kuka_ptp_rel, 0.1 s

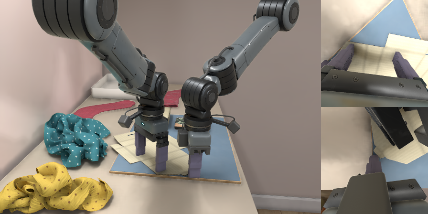R joints -2 13 -88 78 1 -64 36, 39 22 20, -1 1 -100, 77 -64 -1, 0. L joints -5 19 -62 83 -10 -63 -27, 165 60 22, 0 0 -100, 99 -17 0, 94. Torso joints 786. Base. Camera -377 559 422, 67 -66 -32, -69 -72 3

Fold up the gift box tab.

R: PTP_REL {A1 0.00, A2 0.10, A3 0.02, A4 0.32, A5 0.00, A6 -0.21, A7 -0.03}
L: GRIP(94.0)
